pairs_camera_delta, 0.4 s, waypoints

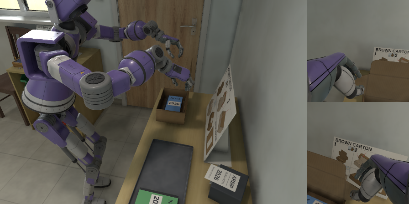R 132 -82 998, 15 54 83, 97 8 -22, 31, tips 15 22 124, 21 67 125, 4 69 125, -12 70 122. L 129 -266 1239, 23 97 -4, -97 23 -6, 21, tips 16 -30 123, 21 -65 124, 4 -68 125, -12 -70 122. Base. Camera 774, 0 -82 -57

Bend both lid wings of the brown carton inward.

R: position x=+22 y=+4 z=-2 rotation rx=+2.2 ry=+0.3 rz=-0.6 grip=-1 thumb thumb_x=+0 thumb_y=+2 thumb_z=+0 index index_x=+0 index_y=+2 index_z=+0 middle middle_x=+0 middle_y=+0 middle_z=+0 ring ring_x=+0 ring_y=+0 ring_z=+0 | L: position x=+62 y=-5 z=-23 rotation rx=+25.1 ry=+8.4 rz=+8.4 grip=+9 thumb thumb_x=-1 thumb_y=+6 thumb_z=+2 index index_x=+0 index_y=-5 index_z=+1 middle middle_x=+0 middle_y=-2 middle_z=+1 ring ring_x=+0 ring_y=+0 ring_z=+0 | base forward=+0 left=+0 turn_left=+0.0
